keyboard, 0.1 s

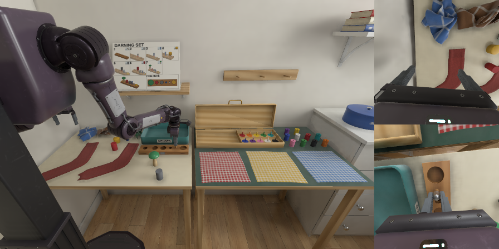R -85 619 895, 0 100 0, -3 0 -100, 17. L -773 498 961, 0 100 0, 100 0 -2, 110. Base. Camera 1482, -1 48 88, 100 2 0

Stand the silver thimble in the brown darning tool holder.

R> a1 f2 x4
